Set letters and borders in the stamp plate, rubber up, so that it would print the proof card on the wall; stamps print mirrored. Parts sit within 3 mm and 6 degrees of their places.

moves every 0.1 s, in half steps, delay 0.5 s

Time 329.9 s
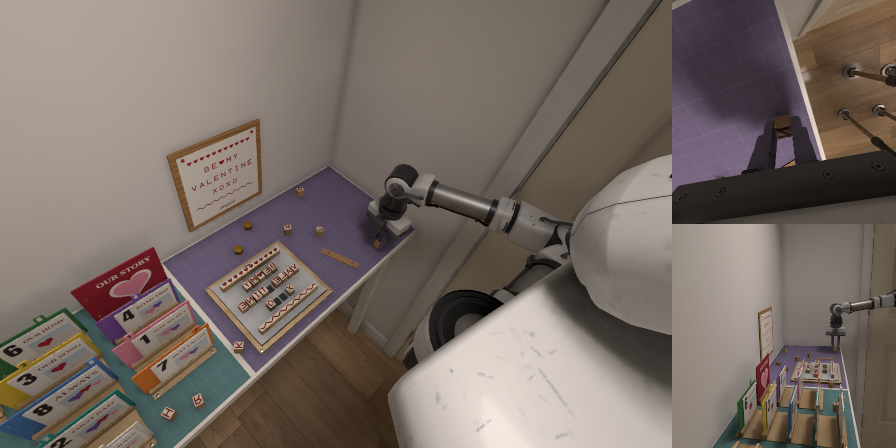C549 R556686396500600500564500424019e630615347

R385502436498494501500e405508567
R385504434500494500500
R385508434501494502500
R388510437501494502500
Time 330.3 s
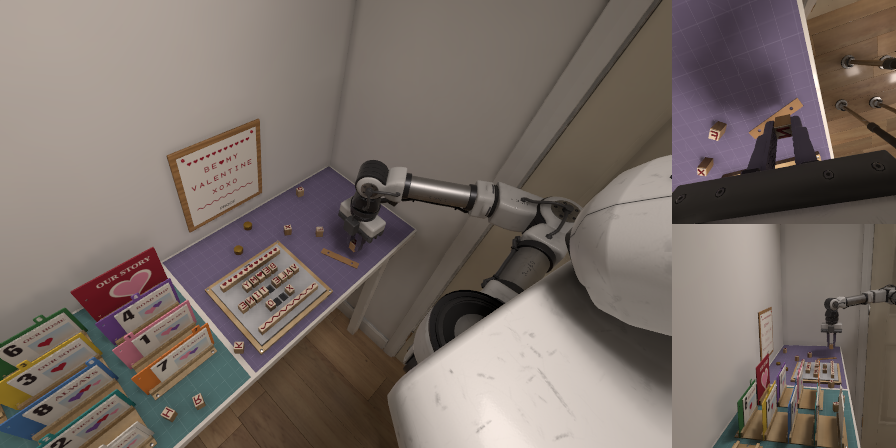C549 R536680384501600501567500426019e621612357

R400510445
R419508454500496500500
R451506473
R477506488
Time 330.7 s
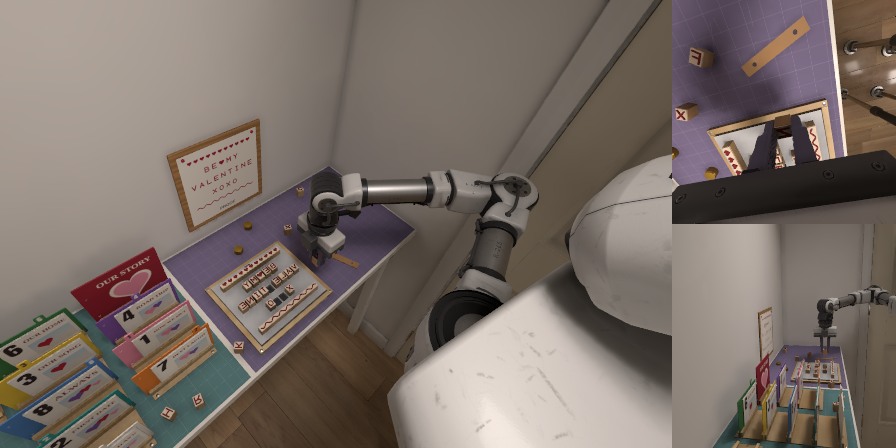C549 R508680369501600500570500428019e594612374

R492522497499500503500
R497536499
R500530500
R501512502
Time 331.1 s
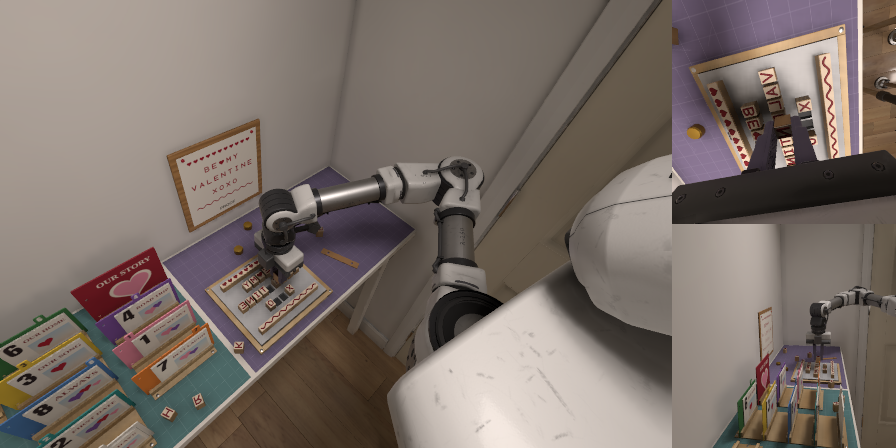C549 R490682359501600500572500430019e577612379

hold
R500500500
hold
hold
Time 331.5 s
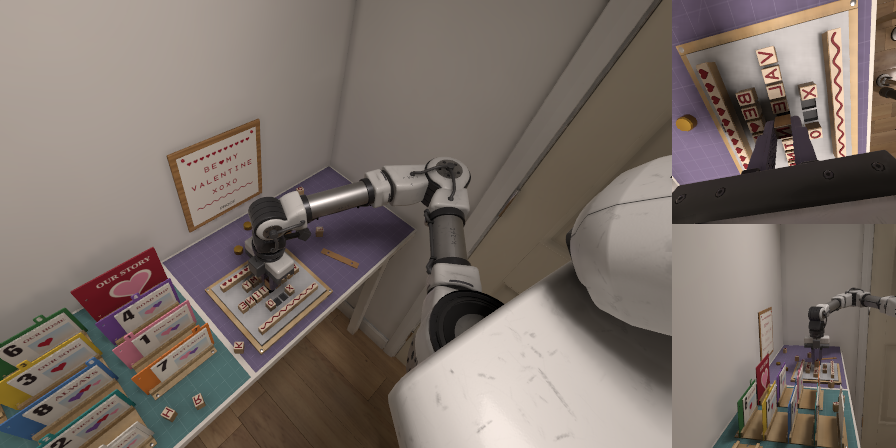C549 R487687357500600500572500431019e574616380

R500508500
R500516500
R500520500
R500518500
R500512500
hold
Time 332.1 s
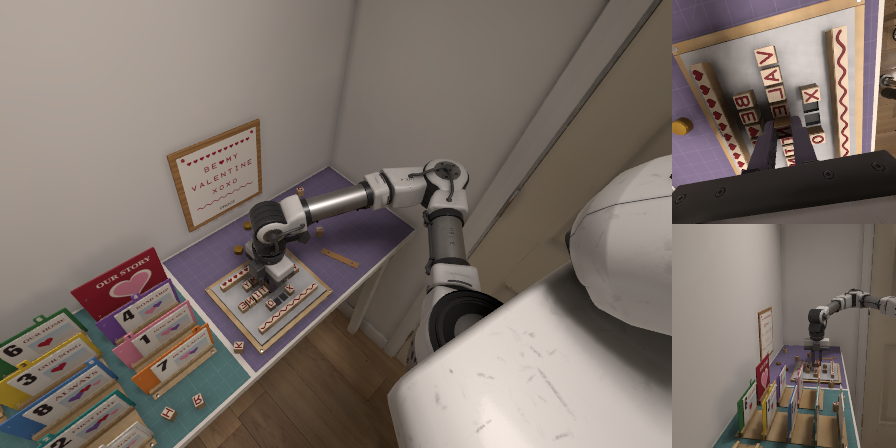C549 R487688357500600500572500431019e574616380

hold
R500500500
hold
hold
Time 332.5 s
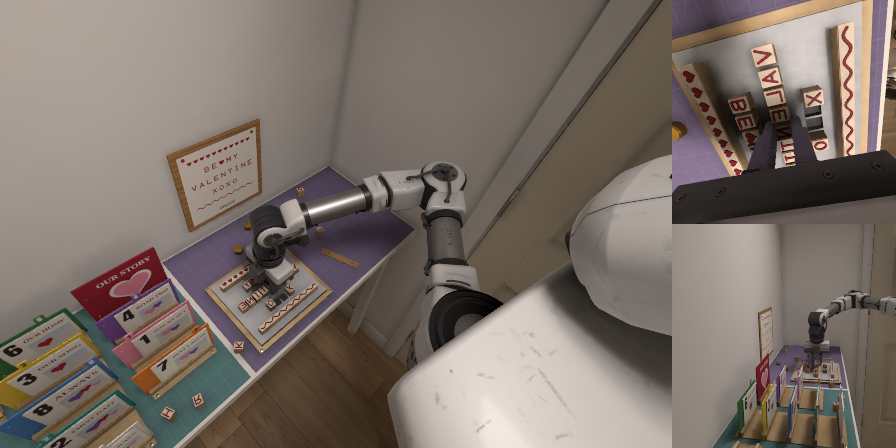C549 R487692357500600500572500431019e573618380

hold
R500500500500500500510
R500500500500500500508
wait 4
R500490500
R500466500
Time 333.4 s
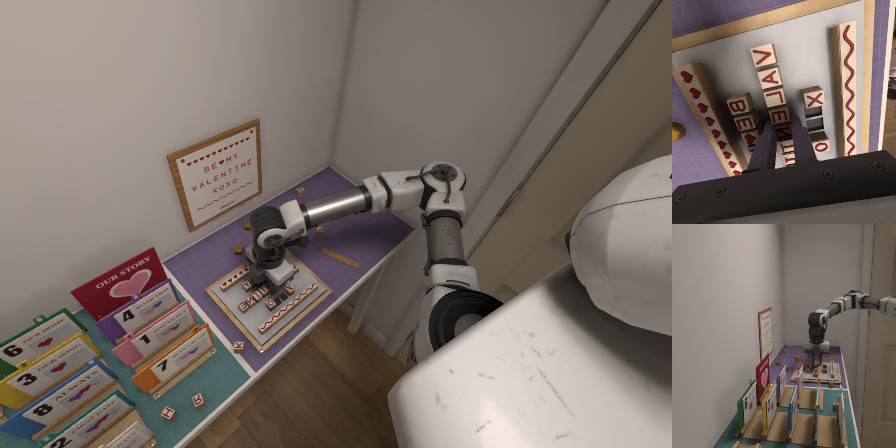C549 R487692357500600500572500431021e573618380

R501454502500500500505
R502470506500498500500
R503490523501490497500
R508496555503476497500
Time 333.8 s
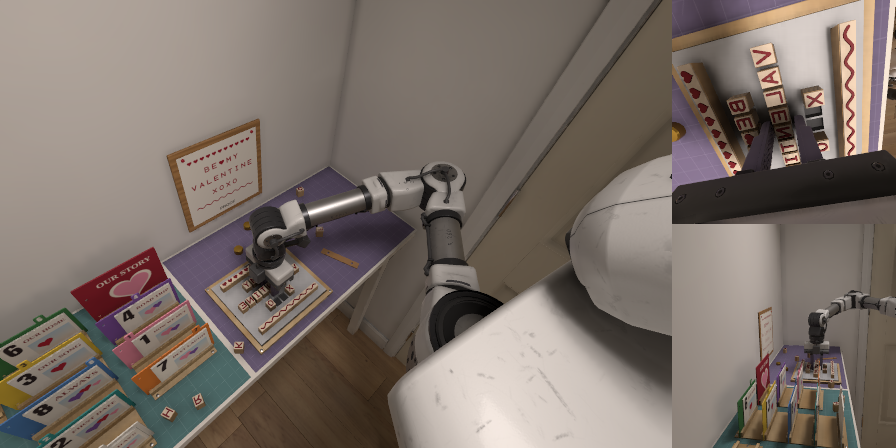C549 R487692357500600500572500431027e573618380

R514492588505462496500
R518488617507452497500
R518488632507444497500
R520492637508440499500
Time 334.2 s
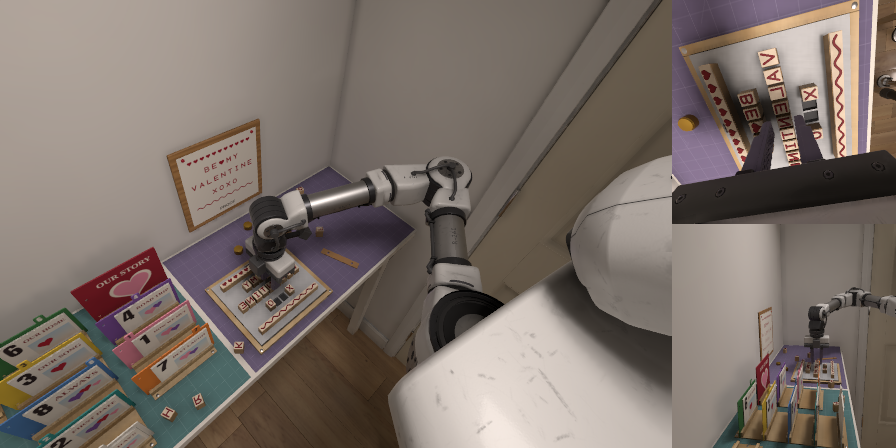C549 R488685359500600500574500433027e574614380

R520496637510440498500
R523500638511440500500
R521502639511440500500
R520506637512440502500
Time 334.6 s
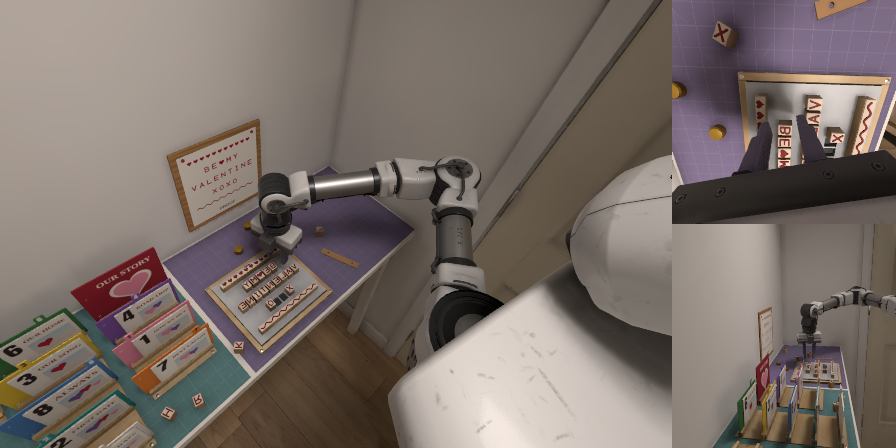C549 R491683378502600505590500456032e578613379

R519510635512440502500
R519512631511440504500
R515514616509448505500
R510512583508462503500
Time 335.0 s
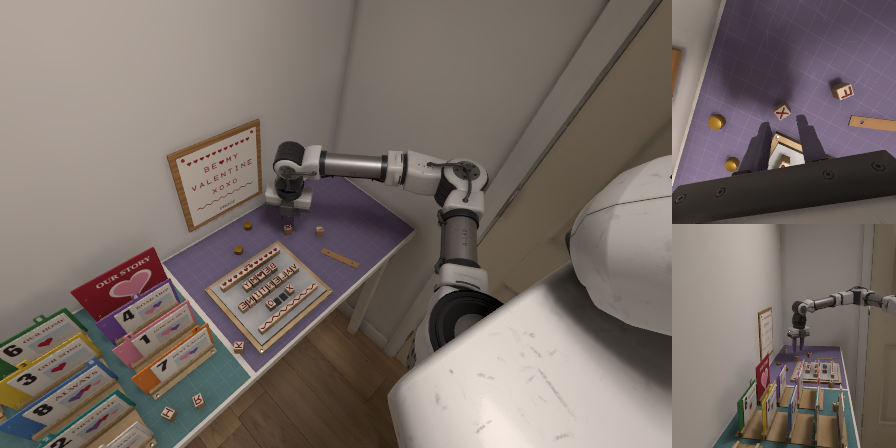C549 R496683407500599511600500498032e582613378

R503510549505478502500
R501508522503490501500
R499508507
hold
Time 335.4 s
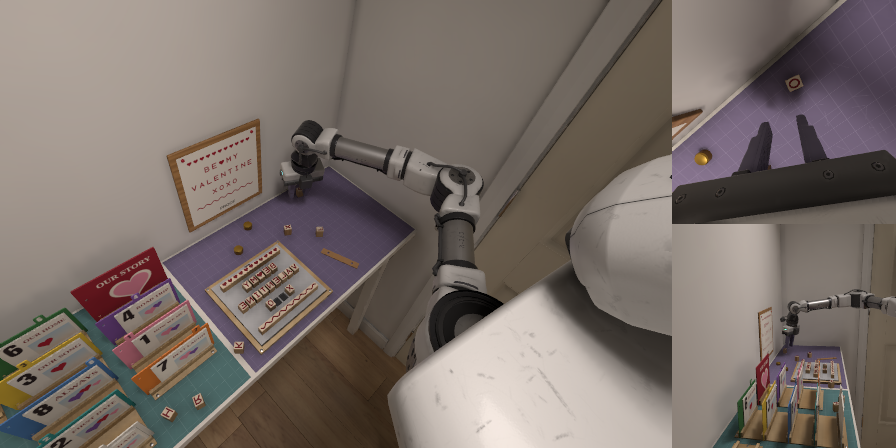C549 R500685435492598516592501540032e582617378

hold
hold
hold
R499516498500498500500
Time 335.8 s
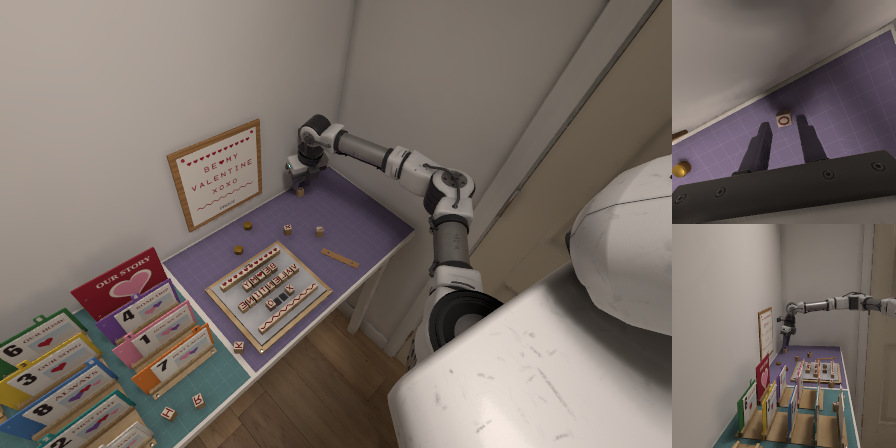C549 R502687445489598517585500552032e579621379

R499530498500496500500
R499534498
R500524500500500500468
R500514500
hold
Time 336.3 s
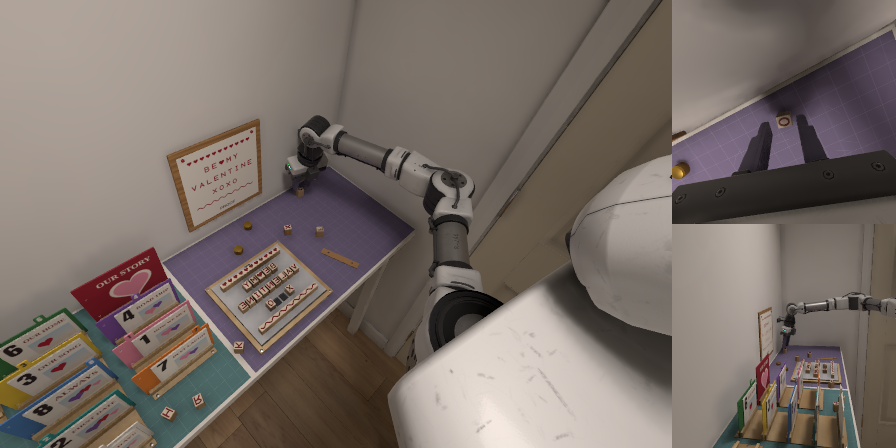C549 R502687445489598518585500552032e579621379

hold
hold
hold
R501494497
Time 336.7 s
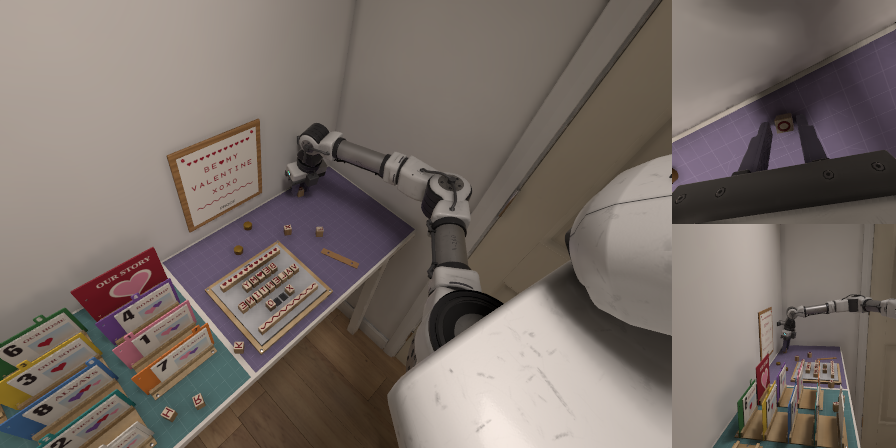C549 R501694444489598517584500554032e579624379

R500470480500508500500
R500444459500518500500
R496426421500532500500
R496426389500546500500
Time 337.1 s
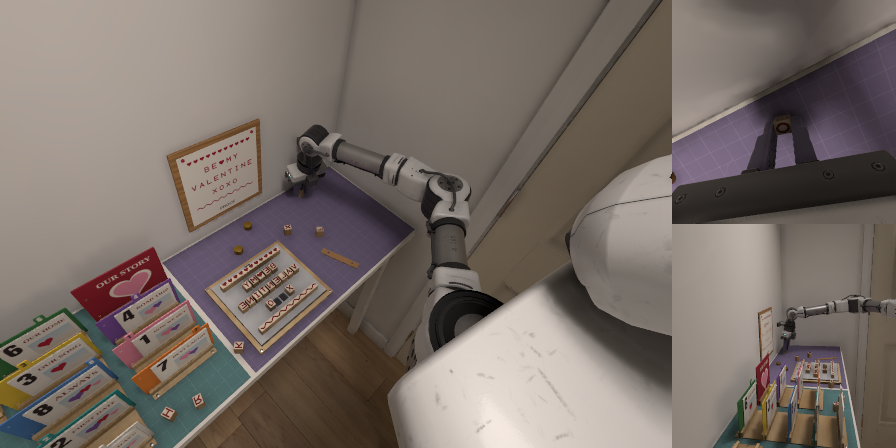C549 R501694444489598517584500554019e579624379

R493434368499554498500
R495446361497558499500e512450488
R494468359497560499500e503464492
R492488360497560499500e490474498
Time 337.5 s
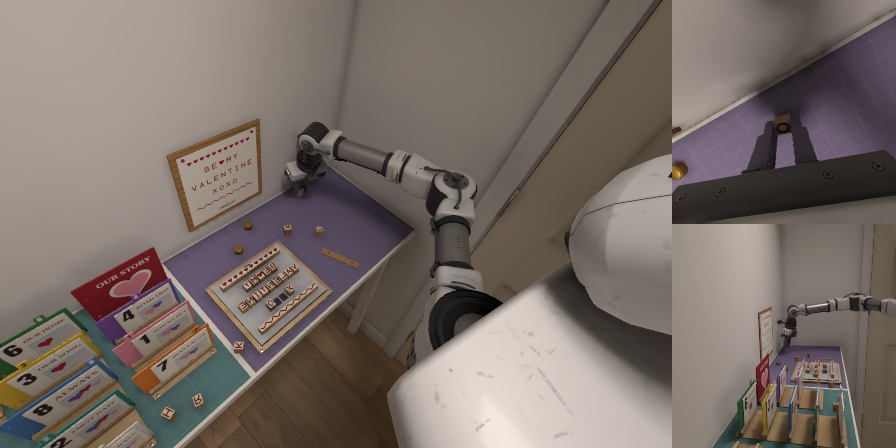C549 R501686438490598519589500546019e583617378

R491500358497558499500
R491504358497558499500
R491508358500558500500
R492510360500558500500
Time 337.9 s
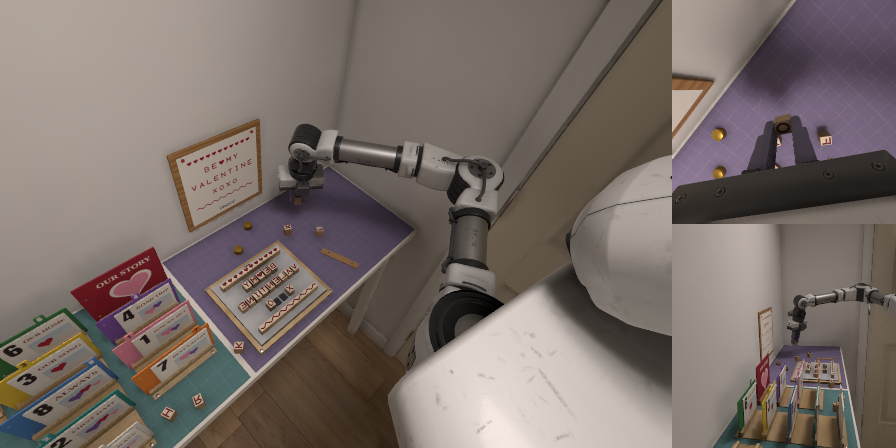C549 R500673411498598522600500508019e587606375

R494512370499554498500
R494512385497548499500
R496510419497532499500
R498510455498518501500
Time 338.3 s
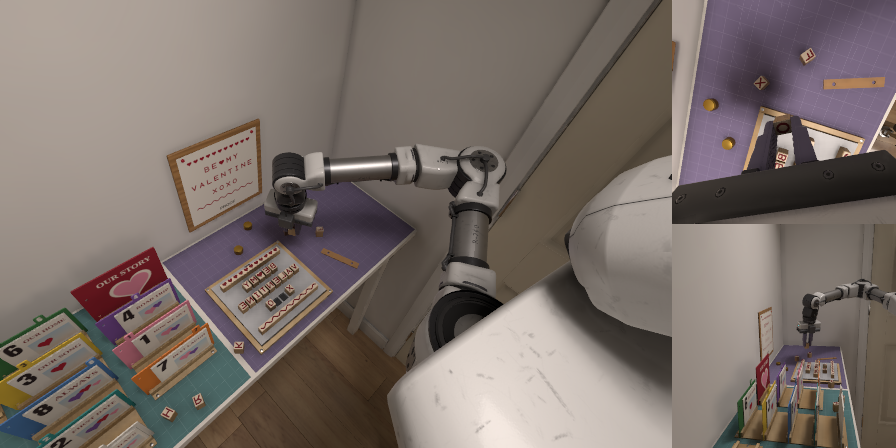C549 R498672381507598520594500466019e581601376

R497528482e485520506
R498550494500502500500e487532510
R498558501
R498550501
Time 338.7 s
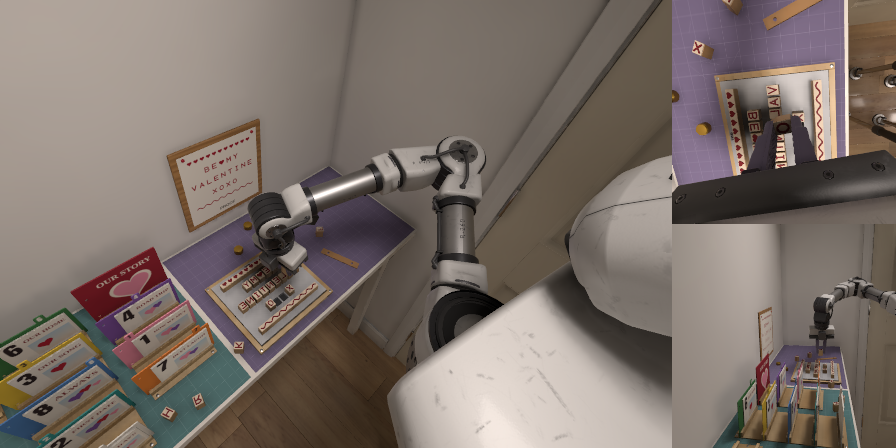C549 R496674358513598517578500437019e572600377

R498532501
R500514500
hold
R500500500
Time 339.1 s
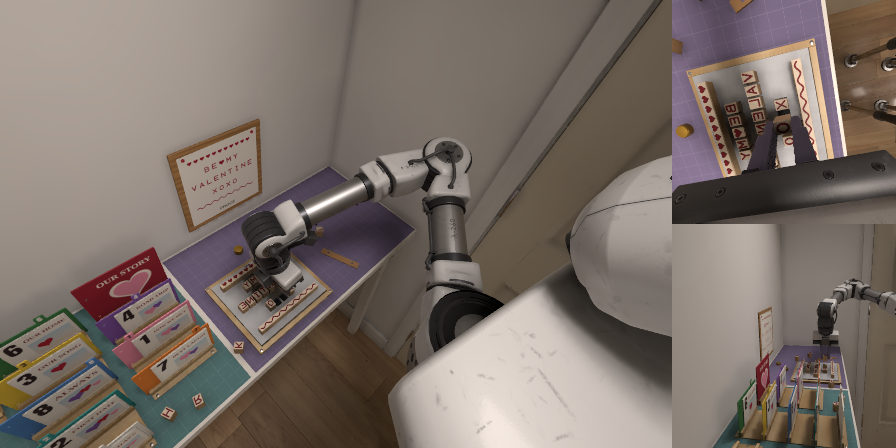C549 R496682352515598515572500431019e567605379

hold
hold
R498506501
R498514501500502500500
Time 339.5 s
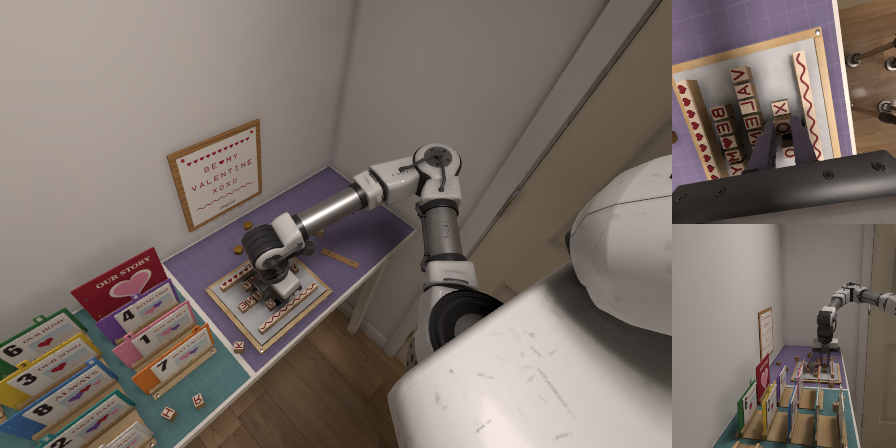C549 R496688352515598515572500431019e566607380

R500518500
R500518500
R500512500
hold
hold
